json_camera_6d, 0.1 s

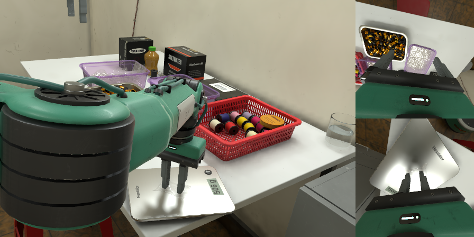R -10 145 709, -8 90 43, -92 -24 33, 25. L -333 -340 1066, -8 90 43, -55 -40 73, 110. Camera 470, 8 -90 -43
{"right": {"position": [-0.010, 0.145, 0.709], "rotation": [-0.395, 0.371, -0.841, -0.916, -0.237, 0.325], "gripper": 0.025}, "left": {"position": [-0.333, -0.340, 1.066], "rotation": [-0.829, 0.178, -0.530, -0.553, -0.403, 0.729], "gripper": 0.110}}

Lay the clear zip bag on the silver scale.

{"right": {"position": [-0.009, 0.139, 0.707], "rotation": [-0.395, 0.370, -0.841, -0.915, -0.238, 0.325], "gripper": 0.026}, "left": {"position": [-0.333, -0.340, 1.065], "rotation": [-0.829, 0.178, -0.530, -0.553, -0.403, 0.729], "gripper": 0.110}}
